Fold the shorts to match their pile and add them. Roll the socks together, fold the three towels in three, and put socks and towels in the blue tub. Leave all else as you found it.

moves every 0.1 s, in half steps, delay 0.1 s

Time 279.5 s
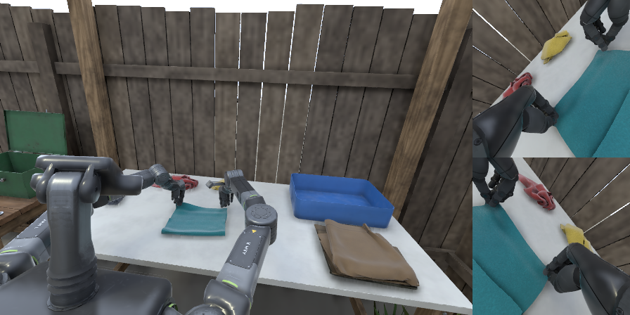C520 R485649483500600500469500595000t512546620i523550626m503556626r487556622l471560610e518601385 L430648483500600500462500408000t513457624i521453624m504448626r487453622l472451609e365604404

R493502506502504501500t500474502i500523500m501518500r500520500
R493502506502506501500t501488500i498513499m501509499l501508499
R494502508502506501500i498503499l500503499
R495504507502506501500i498501499
R492504508502506501500i499500499
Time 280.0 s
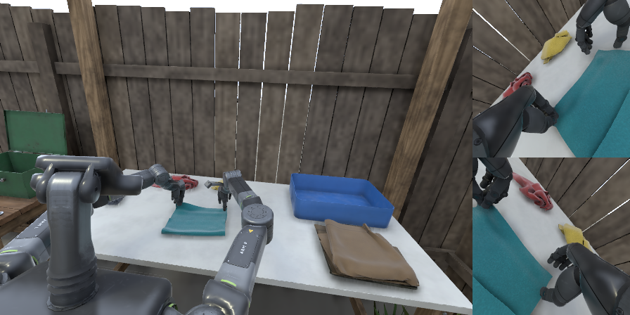C520 R483650485499600502473498596051t514514624i522580627m503580626r487580622l472581609e515602386 L430648483500600500462500408000t513457624i521453624m504448626r487453622l472451609e365604404

R494502508503506499500
R494502508503504499500t501501500i499500499m501500499
R495502507504504502500
R494502504502504501500t501501501
R497502503502504501500
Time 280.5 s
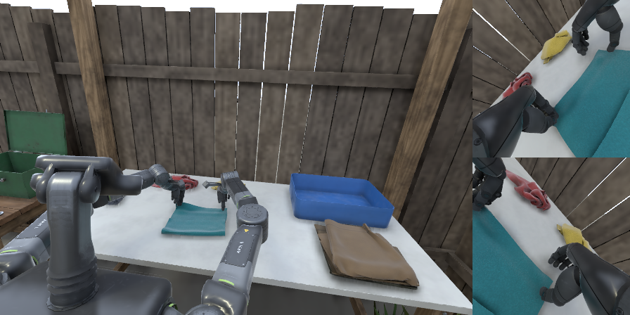C520 R482651488499600504477496597050t515514624i521580625m504580625r487580622l472582609e512603387 L430648483500600500462500408000t513457624i521453624m504448626r487453622l472451609e365604404

R497502501
R500506500
R499512497
R499520497
R500522500
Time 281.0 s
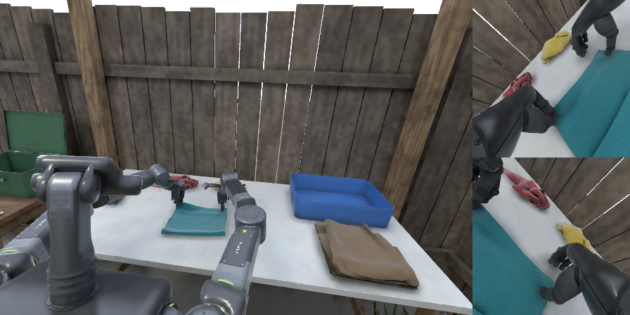C520 R482654489499600504478496597050t515515625i521580625m504580625r487580622l472582609e511605388 L430648483500600500462500408000t513457624i521453624m504448626r487453622l472451609e365604404

R500516500
R501510498
hold
hold
R500510494t500503500i500497500m500498500r500497500l500497500
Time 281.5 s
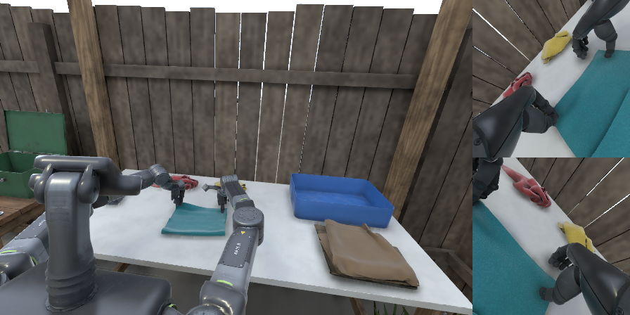C520 R482655489499600504478496597051t515514625i521580625m504580625r487580622l472582609e509606388 L430648483500600500462500408000t513457624i521453624m504448626r487453622l472451609e365604404

R501510492t500505500i500495500m500495500r500495500l500494500 L501498498
R504510491503500499500r500495500
R504508491t501505500i500495500m500496500r500494500l500494500
R505510489504500502500i500495500m500496500r500494500l500494500
R504510491t500504500i500495500m500496500r500494500l500495500e518498494
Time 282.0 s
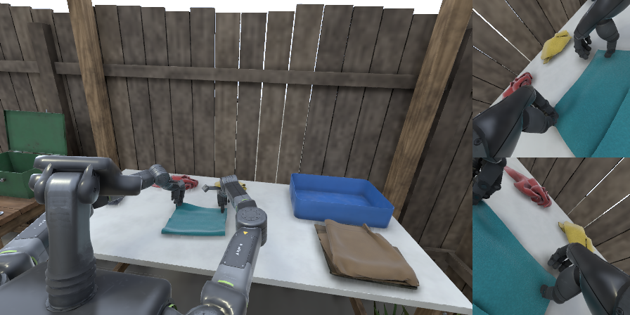C520 R482655488499600505478495597039t515519624i521573625m504574625r487572622l472573609e512605387 L430648483500600500462500408000t513457624i521453624m504448626r487453622l472451609e365604404

R504510491t500504500i500495500m500496500r500494500l500495500e513498495
R502510490503500499500t500504500i500495500m500496500r500494500l501495500
R503508488i500495500m500496500r500494500l501495500
R503508488504500502500t501503500i500495500m500496500r500494500l500495500
R504508491504500502500t501503500i500495500m500496500r500494500l500495500
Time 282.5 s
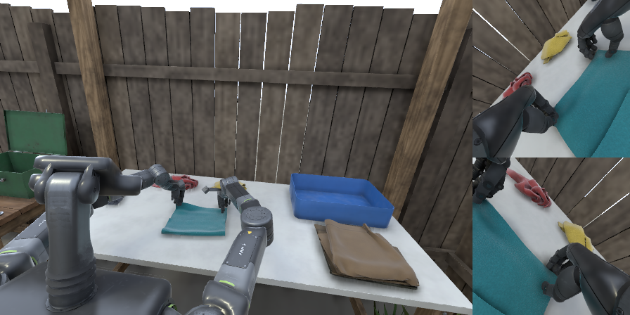C520 R482655486499600506478493597026t514525624i521565625m504567625r487563622l473565609e517604386 L430648483500600500462500408000t513457624i521453624m504448626r487453622l472451609e365604404

R504508491504500500500i500495500m500496500r500494499l500495500
R502508490506500500500t500502501i500495500m500496500r500494499l500495500
R503508488t500502501i500495500m500496500r500494500l500495500
R503508488504500502500t500502501i500494500m500496500r500495500l500495500
R503510488504500502500t500503501i500494500m500496500r500495500l500495500
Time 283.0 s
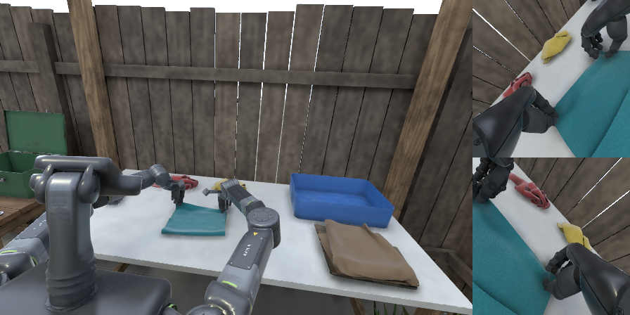C520 R483655484498599510478490597014t515531624i521558626m504562625r487555622l472558609e520603384 L430648483500600500462500408000t513457624i521453624m504448626r487453622l472451609e365604404

Rt500503501i500494500m500495500r500494500l500495500
R504510491t500503500i500493499m499495500r500495500l500495500
R503510493t500504500i500492498m499495500l500495500
R502510494501500498500t501505500m500495500
Ri500497499m500494499r500499500
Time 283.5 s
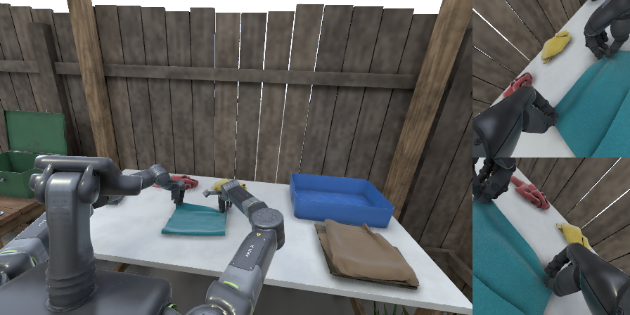C520 R483655483497599512478488597003t514535624i521553626m504555626r487548622l472550609e523603383 L430648483500600500462500408000t513457624i521453624m504448626r487453622l472451609e365604404

Rt501500500m500494499
Rm500494499
Rm500494500
Rt502509498i499494498m501498499
Rt503523492i498487495m501495497
Rt505535484i498480491m501492494
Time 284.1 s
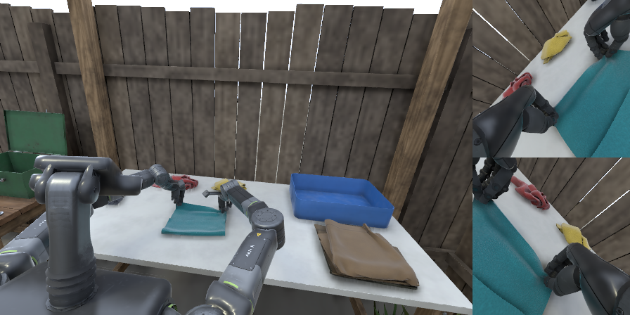C520 R483655483498599512478487597001t514535624i521552626m503550626r487547622l472549609e523603383 L430648483500600500462500408000t513457624i521453624m504448626r487453622l472451609e365604404

Rt506537481i498478489m501490493
Ri499477489m501491494
hold
R502506494 L500496496
R503496493 L500490489503500499500
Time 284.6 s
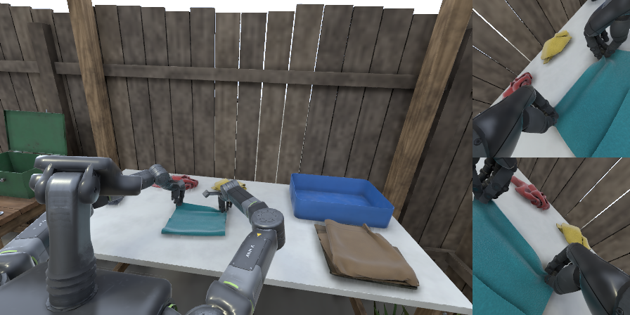C520 R483655483497599512478487597000t514538624i521553626m504550624r487547622l472549609e523603383 L430648483500600500462500408000t513457624i521453624m504448626r487453622l472451609e365604404

R504484491500500500500 L499482482505500498500
R501468487502498501500i498476489 L496476472506498496500
R499456482 L496472464508500497500e464484492
R498454478502498501500 L494472456508500497500
R500460474502498501500m501491496 L495476455508500497500
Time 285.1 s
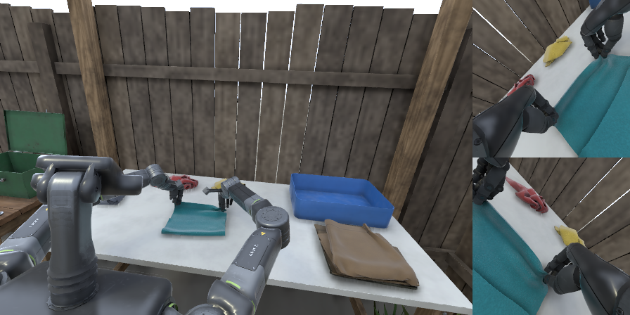C520 R483649481497599513477487596000t514539624i522554627m504549624r487547622l472549609e526600381 L430644477502600505462506408000t513457624i521453624m504448626r487453622l472451609e359602403

R499466467504496502500 L497482451508500497500
R500472459504494502500 L498482452508500497500
R498474452506494502500e537480474 L497484449508500497500
R498478447506494500500e538484470 L498488447508500497500
R498486447504494502500e536492472 L496494448509500495500
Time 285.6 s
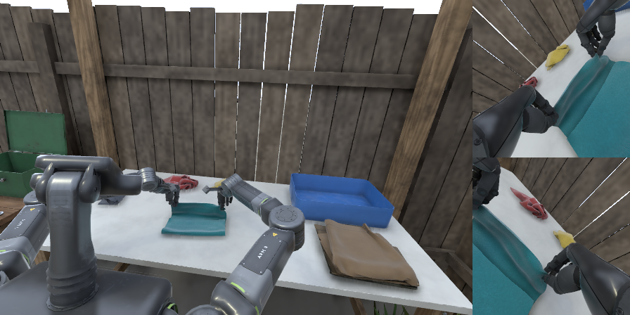C520 R483642472495598517474483595000t515539624i522554627m506549625r487547622l472549609e534595375 L429639466505599513462514408000t513457624i521453624m504448626r487453622l472451609e348600400

R498494447506494502500 L497502449509500495500
R499504450506496502500 L497510449510500496500e470506488
R497510449507494503500 L499516450510500496500
R499516450507494503500 L497518451510500496500
R499518450507494503500 L498524452508500497500
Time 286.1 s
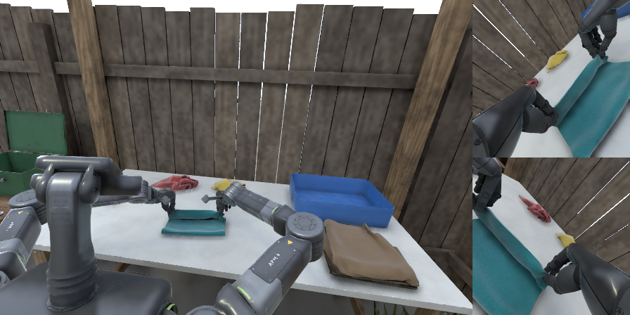C520 R483642458492597523469476592000t515539624i522554627m506549625r487547622l472549609e546596365 L429642452509597522463524410000t513457624i521453624m504448626r487453622l472451609e339603396

R498522452507496503500 L497526455510500498500
R499524456509496504500 L497528460510500496500
R498528462509496504500e524520473 L496530464509500495500
R500528470507498503500 L498528469508502497500
R499524476506498502500 L497524477505500498500
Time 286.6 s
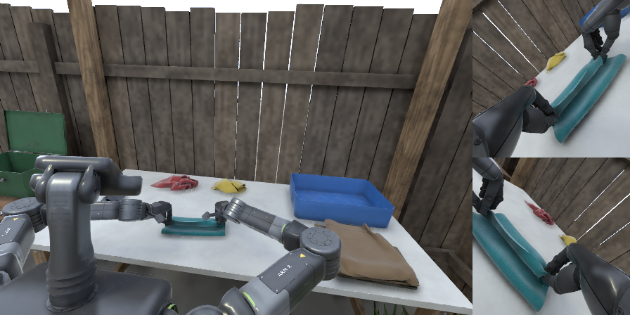C520 R482648449489595530467468589000t515539624i522554627m506549625r487547622l472549609e552600359 L428648444512595529464532412000t513457624i521453624m504448626r487453622l472451609e335608394

R499518482504498502500 L500518485
R499508491
hold
L499498497
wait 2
L498498499502500501500
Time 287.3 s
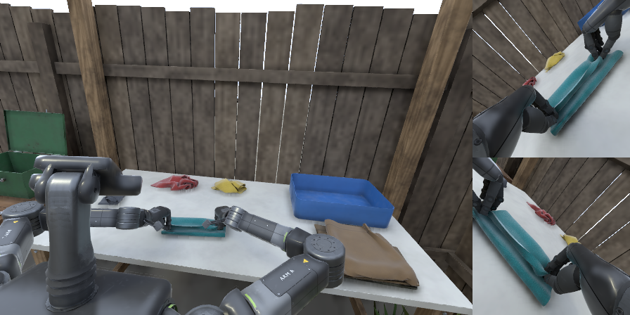C520 R482651447488594532467466588000t515539624i522554627m506549625r487547622l472549609e554603357 L428651441513594531464534413000t513457624i521453624m504448626r487453622l472451609e334611393

hold
R497500501
hold
hold
R501498498
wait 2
R499498497 L500498496501500498500
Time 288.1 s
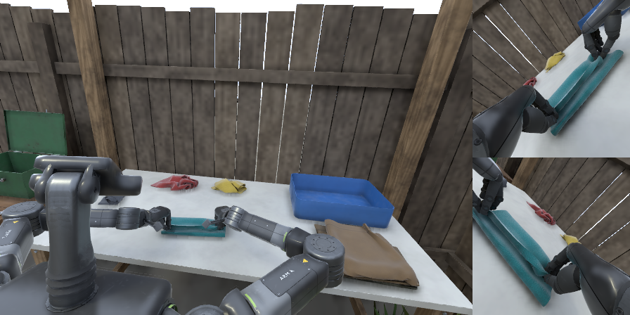C520 R482652447488594532467466588000t515539624i522554627m506549625r487547622l472549609e554603357 L428651441513594532464534413000t513457624i521453624m504448626r487453622l472451609e334611393

R500498496502500501500t503527488i497483493m498497497r500505501l499504501 L498496495t505481491i499507497m500505497r500495501l499495501
R500496494t501504497i499503499m499512500r499517501l498515502 L496496494t503502498i501490501m500491499r499483501l498487501
R501496492502500501500t501484500i500517499m498522501r498525500l499523501 L496496494503500499500t502520501i501475502m500483500r499472502l500475500
R502496494503500499500t502478501i502520499m500520501r500520500l501523499 L499496493t502525501i501475500m501479500r500481500l500480500
R500496494t501477501i501519498m499515500r502509499l502514498 L499496493t501523501i500478499m501483499r501492498l501488499
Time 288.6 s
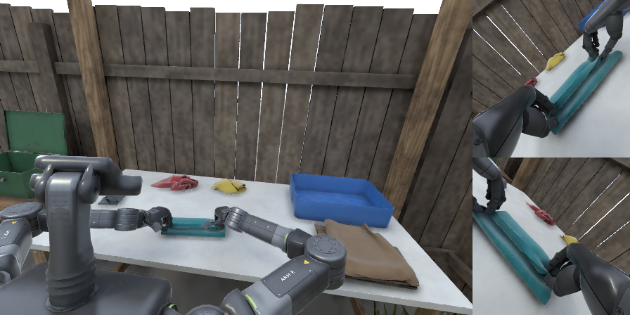C520 R483651446487594533467465588015t515533623i521563626m504564625r486566622l470567611e555604356 L428651441514593533465536413015t515466624i521438626m504436626r486432624l471433610e333611392

R500494494502500501500t500489500i500508499m500508500r502506499l502507499 L499496493502500501500t500510500r501495498l502493499
R500496494 L496496494i499496500m500498500
R500496494502500501500 L496496494503500499500
R500496494502500501500 L496496494l500499500
R500496494502500501500t499500501 L497496492i500501500m500502500
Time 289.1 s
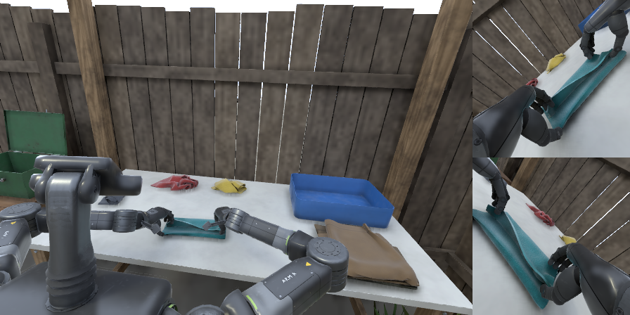C520 R483651445487593534467464587043t516518624i521576625m504575625r488575621l473578610e556605355 L427651439514593534465537414043t515482624i521424625m504424626r487424622l473423609e332612392

R500496494502500501500 L499496493e498492499
R500490496500500500500 L498490495500502500500
R502484496496500498500 L499484497497502501500
R501474498493500497500 L498474499492504503500
R501466498489500495500t500501500 L498466499490506504500m500501499
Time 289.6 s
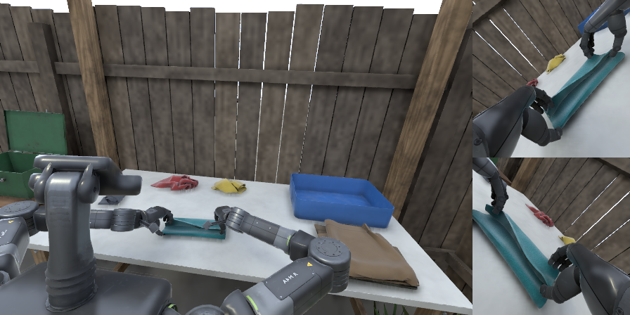C520 R483649444487594533467465588042t515518625i521576625m504575625r488575621l473578610e556604354 L427649438514593533464536414042t515482625i521425625m504425626r487424622l473423609e332610391

R499462497489500495500 L498460499489506506500
R500462496489500495500 L498460499489506506500
R499462497489500495500 L498460499489506506500i500500501m500501500
R501464498489500495500 L498464499490506504500
R499470497491500496500 L498470499492506503500
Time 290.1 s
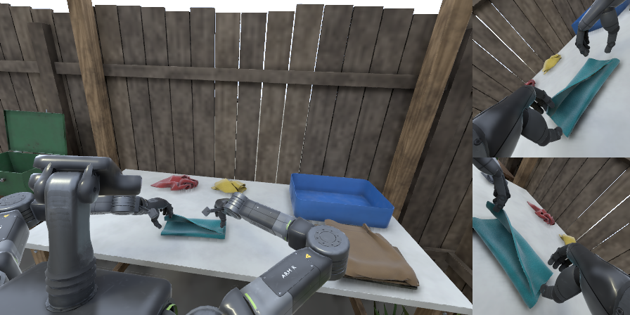C520 R484640444491597524466475591042t515519625i521576625m504575625r488575621l473578610e554596356 L427640438511597523457525413042t515482625i521425626m504425625r487424622l473423609e332603392

R499478497493500497500e491478507 L498478499495504502500
R499486497 L499488497496502500500i500500499
Le500492500
L499496497500500500500
hold
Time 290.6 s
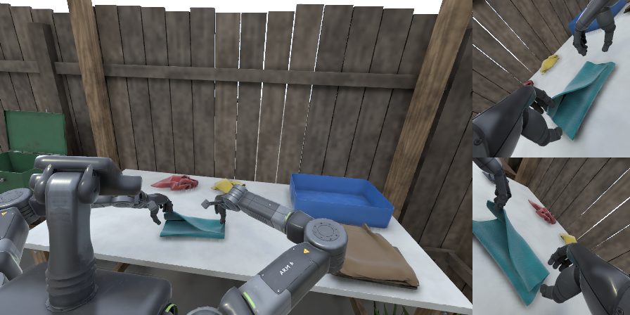C520 R484637443493598519466479592042t515519625i521576625m504575625r488575621l473578610e553592356 L426636438510598519455521413042t515482625i521425625m504425625r487424622l473423609e332599391

hold
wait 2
L498504495499502502500
L495510491497504503500
L493516486494504504500m501500500
L492520484491506505500
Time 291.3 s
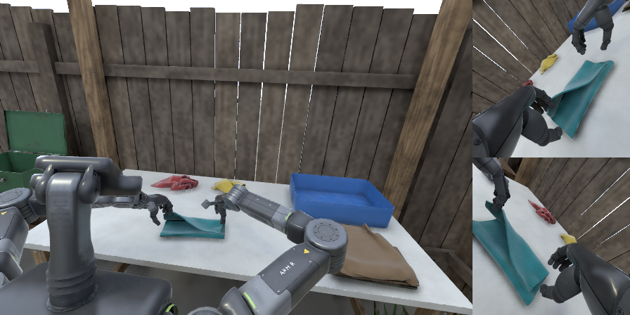C520 R484637443493598520466479592042t515519625i521576625m504575625r488575621l473578610e553592356 L426637438509598518454520414042t515482625i521425625m504425625r487424622l473423609e332599391

L492526482491506505500
L492528482491508505500
L492530482491506505500i500499501m500499501
L492530484491506505500
L494530484491504505500m499500500
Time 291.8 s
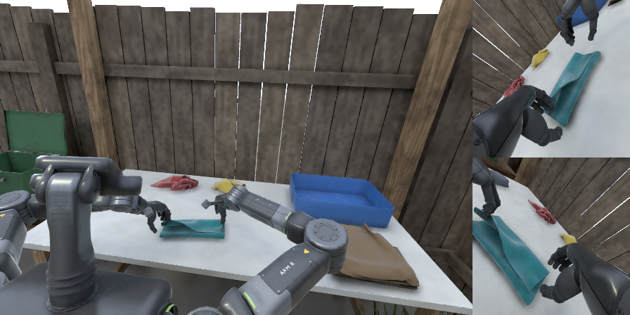C520 R484637443493598520466479592042t515519625i521576625m504575625r488575621l473578610e553592356 L424644433506599510448511415042t515482625i521425625m505425625r487424622l473423609e331601391

L495528487491504505500
L498522490494504504500
L499516493495504502500i500501500
L500508496i500501499
L499502497
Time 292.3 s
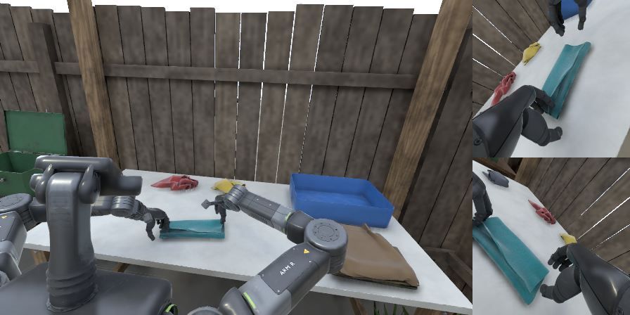C520 R484637443493598520466479592042t515519625i521576625m504575625r488575621l473578610e553592356 L423651430502600503445503417042t515482625i521425626m504425625r487424622l473423609e331604391

hold
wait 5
Li500505501m500491501r500488501l503499500
hold
Li500506501m501491500r500489500
Li500508499m500492499r500494499l500499500
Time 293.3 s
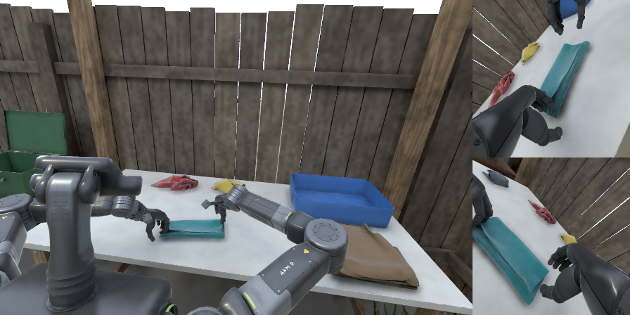C520 R484637443493598520466479592042t515519625i521576625m504575625r488575621l473578610e553592356 L423651430502600503445503417044t515482625i521429626m504417626r487414623l475422609e331604391

Lm500493499
Ll500499501
hold
Ll500498500
Ll499496500
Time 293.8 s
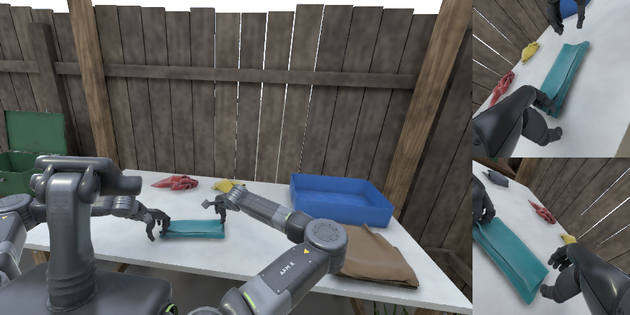C520 R484637443493598520466479592042t515519625i521576625m504575625r488575621l473578610e553592356 L423651430502600503445503417044t515482625i521436625m504409625r487409622l475420610e331604391

Ll499495500
hold
Ll499495499
Ll499493498
L500492500l499493498e502490501
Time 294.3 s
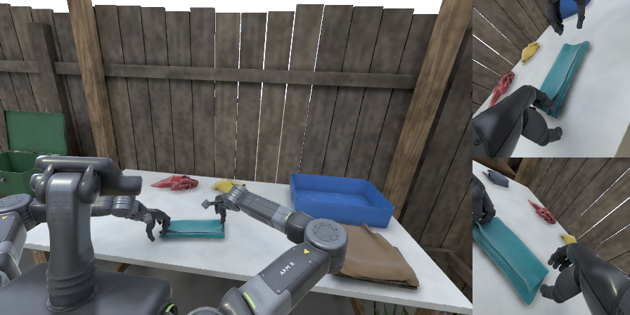C520 R484637443493598520466479592042t515519625i521576625m504575625r488575621l473578610e553592356 L423651430502600503445503417044t515482625i521436625m504409625r487409622l473411609e331604391

L500480500500502500500
L499466502500506500500
L498454504500508500500
L497448507501510498500
L495448511503514499500
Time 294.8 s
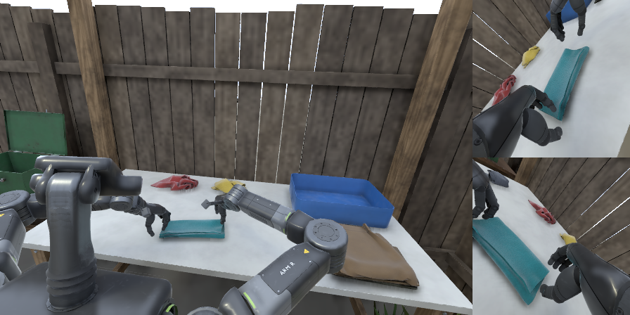C520 R484637443493598520466479592042t515519625i521576625m504575625r488575621l473578610e553592356 L423645431502600503441503419044t515482625i521436625m504409625r487409622l473407608e330600390

L493452517503516499500
L491454527503518497500
L486458533502518496500
L483460541503520497500
L481464546503518497500e502496501
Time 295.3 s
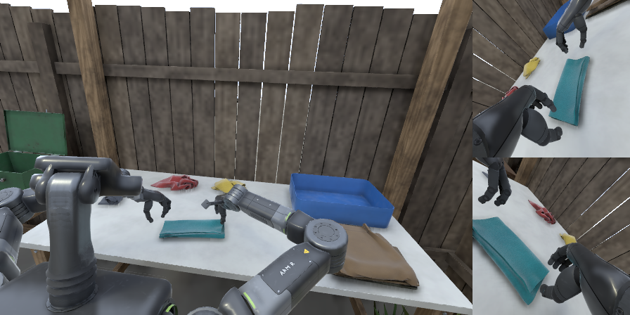C520 R484637443493598520466479592042t515519625i521576625m504575625r488575621l473578610e553592356 L420633439505600504429506430044t515482625i521436625m504409625r487409622l473407608e329597389

L479470550503518497500e504496502
L479478545503514499500
L482482538503512499500
L490490524501508498500
L495494511
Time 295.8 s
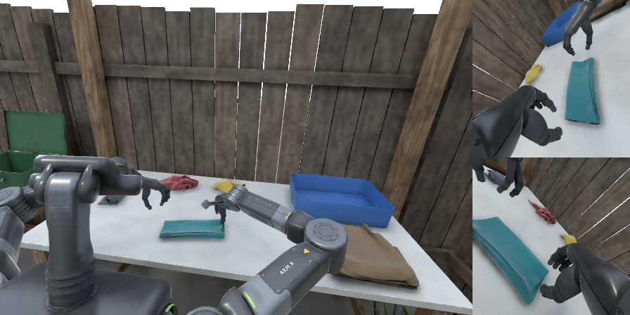C520 R484637443493598520466479592042t515519625i521576625m504575625r488575621l473578610e553592356 L416628450507600505421509439044t515482625i521436625m504409625r487409622l473407608e330597390

hold
hold
hold
hold
B502502500
B508507500
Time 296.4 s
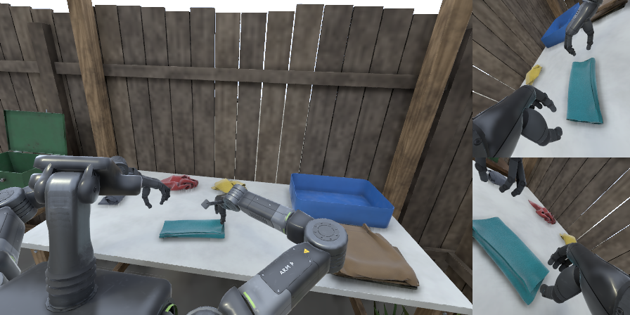C520 R484637443493598520466479591042t515519625i521576625m504575625r488575621l473578610e553592357 L416627450507600505421509439044t515482625i521436625m504409625r487409622l473407608e330598390

B517515500
B526523500
B535531500
B541536500
B546541500
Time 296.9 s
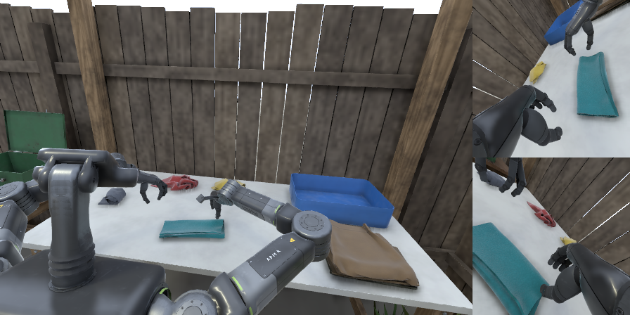C520 R476637454493598520466479591042t515519625i521576625m504575625r488575621l473578610e545592368 L408627461507600505421509439044t515482625i521436625m504409625r487409622l473407608e322598401

B549544500
B550545500
B550544500
B548543500
B544539500
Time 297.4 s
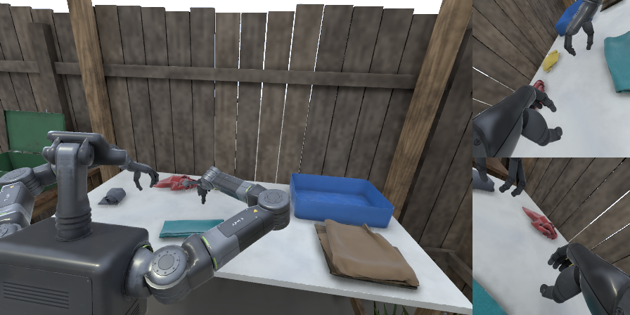C520 R455637485493598520466479592042t515519625i521576625m504575625r488575621l473578610e522592401 L387628492507600505421509439044t515482625i521436625m504409625r487409622l473407608e299598434

B538534500
B532528500
B524521500
B515514500
hold
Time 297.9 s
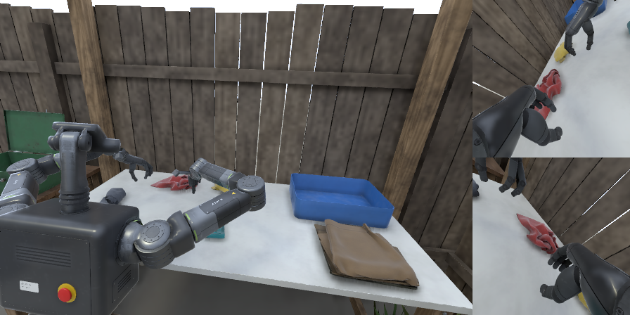C520 R442637503493598519465479592042t515519625i521576625m504575625r488575621l473578610e512592416 L374628510508600505421509439044t515482625i521436625m504409625r487409622l473407608e289597449

hold
hold
hold
hold
hold
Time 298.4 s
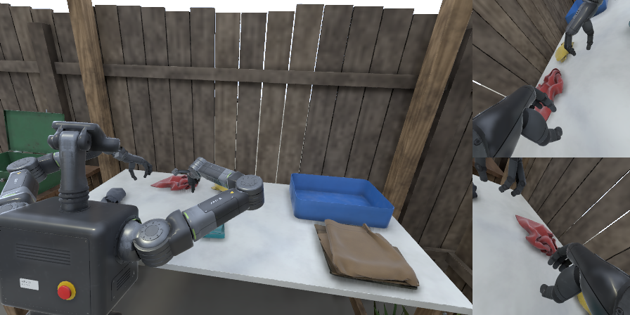C520 R442636504493598520466479591042t515519625i521576625m504575625r488575621l473578610e511592417 L374627511507600505421509439044t515482625i521436625m504409625r487409622l473407608e288598451

hold
hold
hold
hold
L500498500t500501500i500497501m500501500
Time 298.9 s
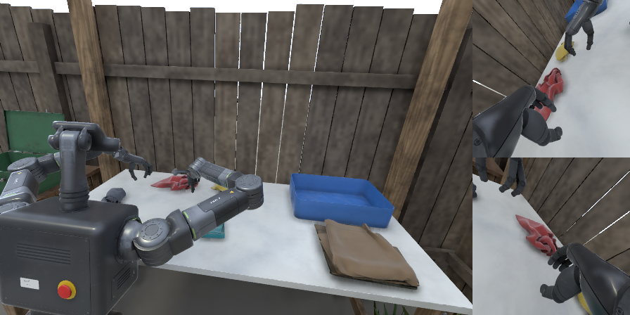C520 R441637504493598520466479592042t515519625i521576625m504575625r488575621l473578610e511592417 L374627511507600505421509439044t515482625i521436625m504409625r487409622l473407608e288598451

L498502510500498500500i500487500m500506500r500506500l500506501
L499506523500496500500i500488500m500512500r500512500l500511501
L496512540500494500500m500512500r500512500l500511501
L496516550500494500500t500498500i500499500m500498500r500508500
L496522557500492500500t501493499i500503500m500495500l500503500
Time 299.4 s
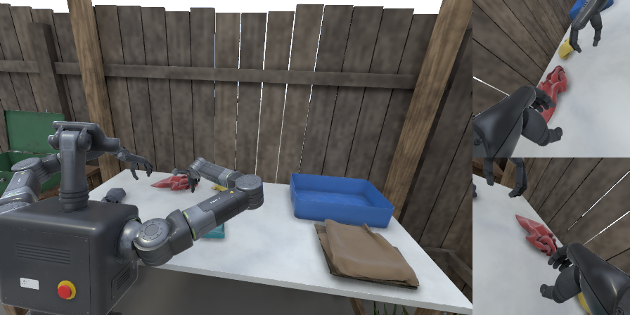C520 R441637504493598520466479592042t515519625i521576625m504575625r488575621l473578610e511592417 L373630519507600505423509437045t515482625i521424625m504420625r487422622l473419609e291599453

L497526559502490501500t500501500i499500500m500501500
L500530558502490501500t500497500i500501500m500507500
L500534556502490501500t500504500i500497500m500508500
L504534552500492500500e536510517
L505538550500492500500t500503500i500498500
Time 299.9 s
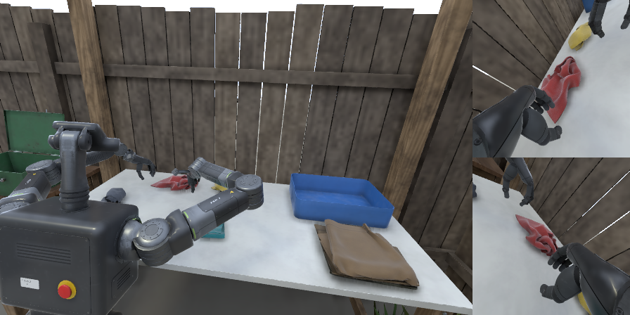C520 R441637504493598520466479592042t515519625i521576625m504575625r488575621l473578610e511592417 L373638533506600505428508431043t515481624i521424625m504423625r487423622l473421609e299602458

L507538546502492501500
L505540539502492501500
L505532530500494500500
L502526520500496500500
L502512512
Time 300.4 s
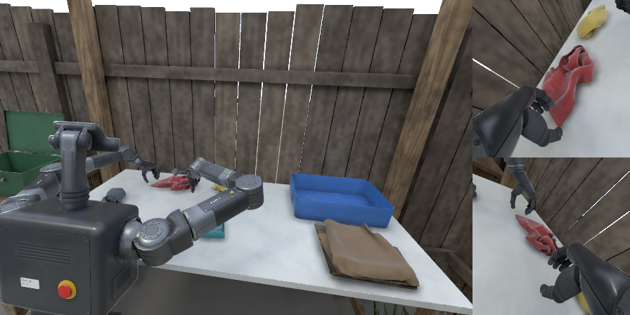C520 R442637504493598520466479592042t515519625i521576625m504575625r488575621l473578610e511592417 L374647543506600505432508427044t515483624i521424625m504424625r487423622l473421609e306606461

L499504502502498501500
hold
hold
L499496497500500500500
L499500497
L499504497
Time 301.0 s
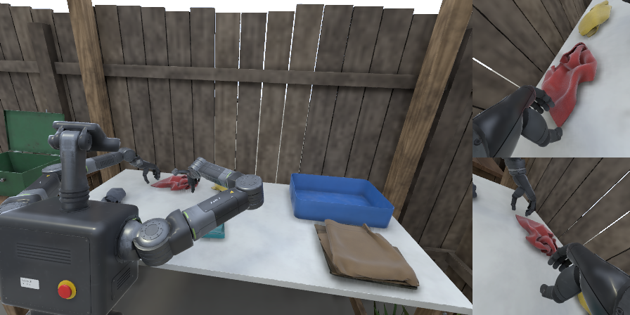C520 R442637504493598520466479592042t515519625i521576625m504575625r488575621l473578610e511592417 L374648544505600506433508426044t515483624i521424625m504424625r487423622l473421609e308607462

L499512497
L499518497
L500524496
L500524496
L500522496
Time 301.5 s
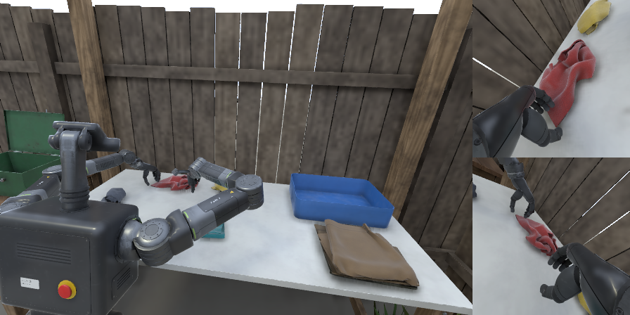C520 R442637504493598520466479592042t515519625i521576625m504575625r488575621l473578610e511592417 L375653543505600506433508426044t515483624i521424625m504424625r487423622l473421609e308609461

L501516498
L501508498
L499506497
hold
hold
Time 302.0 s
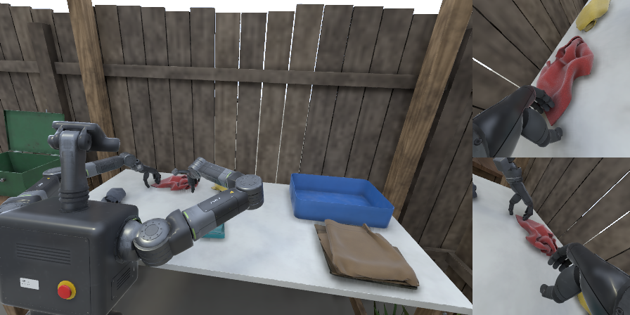C520 R442637504493598520466479591042t515519625i521576625m504575625r488575621l473578610e511592417 L375655543505600506433508426044t515483624i521424625m504424625r487423622l473421609e308610461

hold
L500506500t500497500i500503500m500503500r500503500l500502500
L504506502503500499500t500495500i500505500m500505500r500505500l500505500
L504506502m500505500r500505500
L506506502503500497500i500505500m500505500r500505500l500505500
L505506504t500495500i500505500m500505500r500505500l500505500
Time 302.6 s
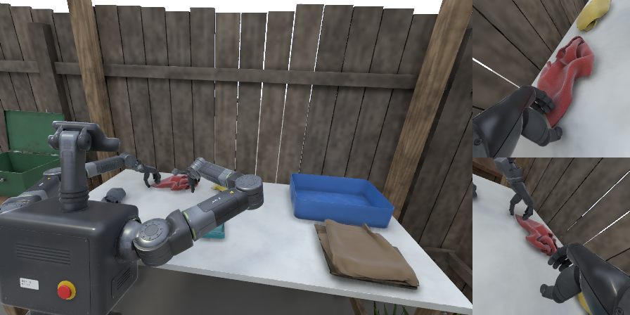C520 R441637504493598520466479592042t515519625i521576625m504575625r488575621l473578610e510592418 L375655544506600507433509426037t515481624i521429625m504429625r487428622l473426609e308611462

L505506504503500497500i500505500m500505500r500505500l500505500
L504508502503500497500t500495500i500505500m500505500r500505500l500505500
L504508502504500495500t500495500i500505500m500505500r500505500l500505500
L504508502504500495500t500494500i500505500m500505500r500506500l500505500
L505508504504500495500t500494500i500505500m500505500r500506500l500505500
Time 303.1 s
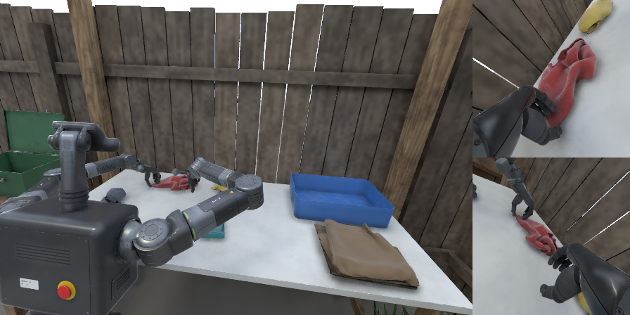C520 R441637504493598520466479591042t515519625i521576625m504575625r488575621l473578610e510592418 L376655545509599509433513426026t515478625i521437625m504437625r487436622l472434609e308611462

L505508504506500496500t500493500i500505500m500505500r500506500l500505500
L506510502507500494500t500493500i500505500m500506500r500506500l500505500
L504510502t500493500i500505500m500506500r500506500l500505500
L503510503t501493500i500505500m500506500r500506500l500505500
L505510504t501493500i500506500m500506500r500506500l500505500
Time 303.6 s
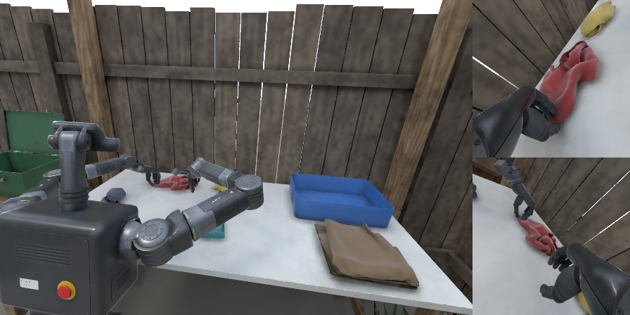C520 R441637504493598520466479592042t515519625i521576625m504575625r488575621l473578610e510592418 L377655546512599512434517427010t515470625i521444626m504446626r487446622l472442609e308613461

L506508502t500493500i500506500m500506500r500506500l500505500
L504508502t500493499i500506499m500506499r500506500l500506500
Lt500492499i500506498m500505499l500506500
Lt500492500
Lt499497499i500499500m501502499
